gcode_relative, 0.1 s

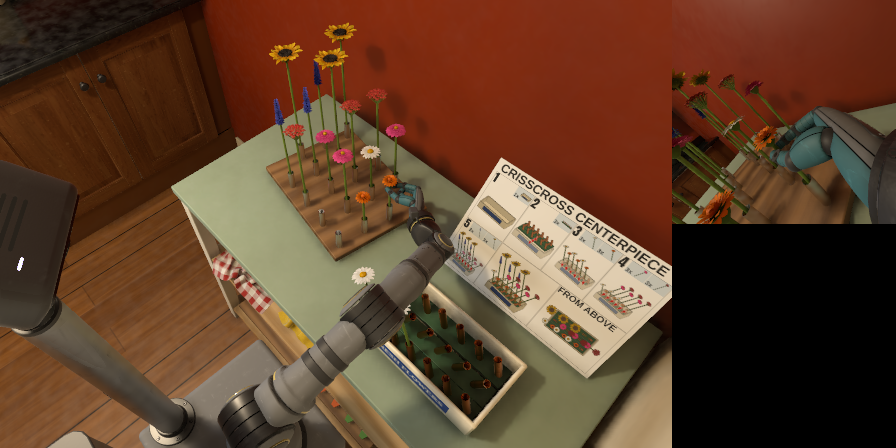R 638 246 133, -19 97 -16, 98 18 -4, 0, tips 13 31 104, 14 47 105, 5 37 61. Base. Camera 47 -222 1017, 38 44 -81, 75 -66 -1

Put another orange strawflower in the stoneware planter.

G91 G1 X0.0 Y0.0 Z0.4
